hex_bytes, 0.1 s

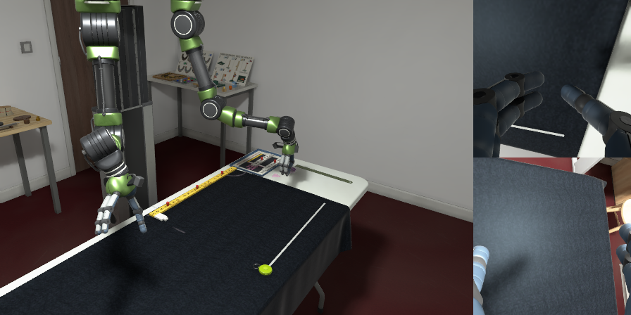R -285 594 867, 15 79 -60, -51 -46 -73, 126, tips 0 -75 146, 12 74 147, -12 74 147. L 264 778 1640, -6 99 -16, 55 16 82, 18, tips 0 18 146, 12 -17 147, -12 -17 147. Base. Camera 903, 1 40 92, 100 -3 0

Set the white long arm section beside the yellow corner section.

80080080080080080000080080080080080080080080080086F9167EA7EA7FD7E6DBB800800800800800800800800800800800800
